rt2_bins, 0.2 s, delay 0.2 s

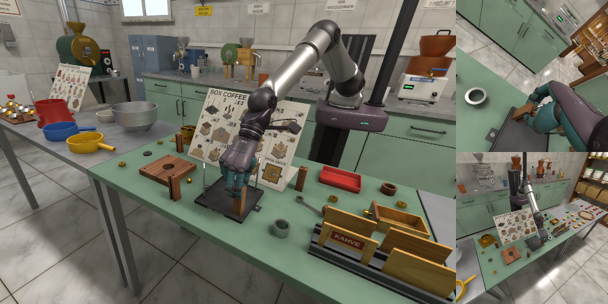R 738 -276 89, 2 -1 -100, 98 -17 3, 18, tips 16 30 124, 24 63 125, 6 63 125, -10 43 56, -22 42 51. Base. Camera 1163 -158 419, -84 -31 -45, -36 93 4

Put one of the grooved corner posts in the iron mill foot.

0 128 128 128 128 128 128 201 127 115 131 129 135 130 128 135 130 128 128 128 128 128 128 128 128 128
